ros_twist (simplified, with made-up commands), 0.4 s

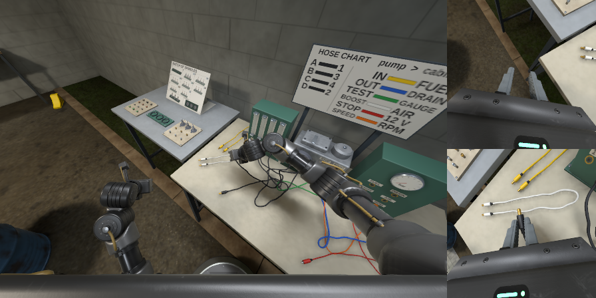R 619 -56 118, 52 29 -81, 34 -93 -13, 13. L 451 343 140, 61 18 -77, 18 -98 -8, 31. Base. Head 0 48. Camera 129 0 718, 67 0 -74, 0 -100 0

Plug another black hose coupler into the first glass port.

right_twist: {linear: {x: 0.097, y: -0.044, z: -0.014}, angular: {x: 0.06, y: 0.02, z: -0.71}}
right_gripper: {position: 0.000}
left_twist: {linear: {x: 0.000, y: 0.000, z: 0.000}, angular: {x: 0.00, y: 0.00, z: 0.00}}
left_gripper: {position: 0.031}
cmd_vel: {linear: {x: 0.000, y: 0.000}, angular: {z: 0.000}}
head: {pan: 0.00, tilt: 0.00}
